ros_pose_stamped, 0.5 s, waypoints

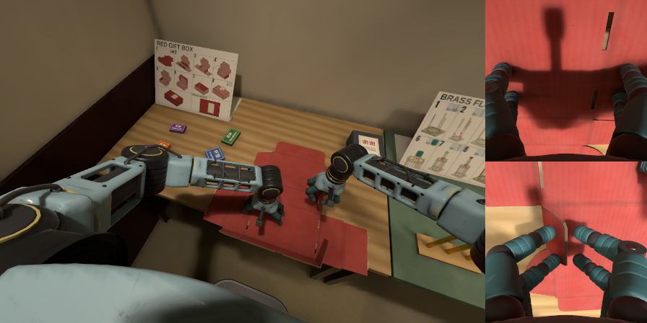R 507 -114 825, 0 6 -100, -3 100 6, 19, tips 19 -19 129, 19 16 128, -19 16 128, -19 -14 128. L 404 51 774, 0 0 -100, -3 100 0, 112, tips 19 66 131, 19 -66 131, -19 -66 131, -19 67 131. Base. Head 20 54. Camera 119 24 1473, 55 20 -81, 34 -94 0
right_pose: {position: {x: 0.5072, y: -0.1144, z: 0.8250}, orientation: {x: -0.012, y: 1.000, z: 0.028, w: 0.001}}
right_gripper: {position: 0.0185}
right_thumb: {thumb_x: 0.0186, thumb_y: -0.0188, thumb_z: 0.1285}
right_index: {index_x: 0.0186, index_y: 0.0159, index_z: 0.1277}
right_middle: {middle_x: -0.0186, middle_y: 0.0157, middle_z: 0.1278}
right_ring: {ring_x: -0.0186, ring_y: -0.0144, ring_z: 0.1278}
left_pose: {position: {x: 0.4039, y: 0.0512, z: 0.7742}, orientation: {x: -0.014, y: 1.000, z: 0.000, w: 0.000}}
left_gripper: {position: 0.1117}
left_thumb: {thumb_x: 0.0186, thumb_y: 0.0664, thumb_z: 0.1308}
left_index: {index_x: 0.0186, index_y: -0.0664, index_z: 0.1309}
left_middle: {middle_x: -0.0186, middle_y: -0.0665, middle_z: 0.1309}
left_ring: {ring_x: -0.0186, ring_y: 0.0666, ring_z: 0.1309}
base: {forward: 0.0000, left: 0.0000, turn_left: 0.000}
head: {pan: 0.349, tilt: 0.949}

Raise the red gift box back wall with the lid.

right_pose: {position: {x: 0.5116, y: -0.1499, z: 0.8237}, orientation: {x: -0.012, y: 1.000, z: -0.001, w: -0.003}}
right_gripper: {position: 0.0370}
right_thumb: {thumb_x: 0.0185, thumb_y: -0.0263, thumb_z: 0.1312}
right_index: {index_x: 0.0186, index_y: 0.0265, index_z: 0.1311}
right_middle: {middle_x: -0.0186, middle_y: 0.0271, middle_z: 0.1313}
right_ring: {ring_x: -0.0186, ring_y: -0.0265, ring_z: 0.1309}
left_pose: {position: {x: 0.4033, y: 0.0526, z: 0.7660}, orientation: {x: -0.014, y: 1.000, z: 0.000, w: -0.001}}
left_gripper: {position: 0.1018}
left_thumb: {thumb_x: 0.0186, thumb_y: 0.0624, thumb_z: 0.1328}
left_index: {index_x: 0.0186, index_y: -0.0634, index_z: 0.1319}
left_middle: {middle_x: -0.0186, middle_y: -0.0608, middle_z: 0.1329}
left_ring: {ring_x: -0.0186, ring_y: 0.0606, ring_z: 0.1329}
base: {forward: 0.0000, left: 0.0001, turn_left: 0.000}
